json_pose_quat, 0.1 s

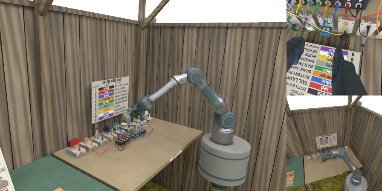R 682 292 1067, 75 -29 -60, 36 93 0, 60. Base. Camera -178 1619 1619, 47 -85 -23, -87 -49 5
{"arm": {"position": [0.682, 0.292, 1.067], "rotation": [0.439, 0.165, 0.879, -0.081], "gripper": 0.060}, "base": [0.000, 0.000, 0.000]}

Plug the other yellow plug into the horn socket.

{"arm": {"position": [0.659, 0.295, 1.088], "rotation": [0.474, 0.182, 0.855, -0.102]}}
